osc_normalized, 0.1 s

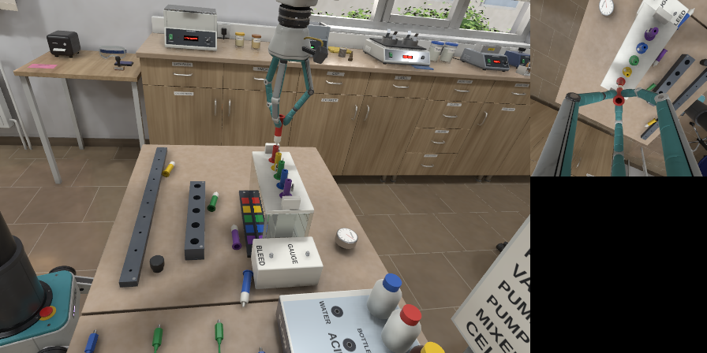R 721 -192 243, 4 6 -100, -97 24 -2, 10, tips 0 -10 199, 10 6 199, -11 7 199. Base. Camera 409 -776 526, 37 75 -55, 92 -38 10

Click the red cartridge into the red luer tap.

[0.000, 0.002, -0.008, 0.000, 0.000, 0.000, 1.00, 0.000, 0.000, 0.000, 0.000, 0.000, 0.000, 0.000, 0.000, 0.000, 0.000, 0.000, 0.000]
